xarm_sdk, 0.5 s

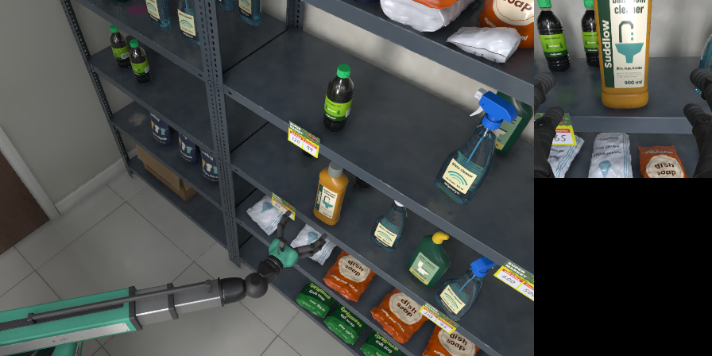R 327 -832 90, 74 -67 0, -67 -74 0, 120, tips 18 -68 147, 18 68 147, -18 68 146, -18 -68 146. Camera -386 -660 1275, 61 -4 -79, -6 -100 1
arm.set_servo_cartesian([327.1, -831.8, 89.8, 4.5, -90.0, 133.3])
arm.set_gripper_position(808)
arm.move_thumb(18.4, -68.0, 146.5)
arm.move_index(18.4, 67.9, 146.5)
arm.move_middle(-18.4, 68.5, 146.2)
arm.move_ring(-18.4, -68.4, 146.1)

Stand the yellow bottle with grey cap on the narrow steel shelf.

arm.set_servo_cartesian([368.6, -871.8, 89.8, -0.3, -90.0, 136.8])
arm.set_gripper_position(809)
arm.move_thumb(18.3, -67.7, 147.1)
arm.move_index(18.4, 68.0, 146.4)
arm.move_middle(-18.4, 68.9, 146.3)
arm.move_ring(-18.4, -68.5, 146.1)
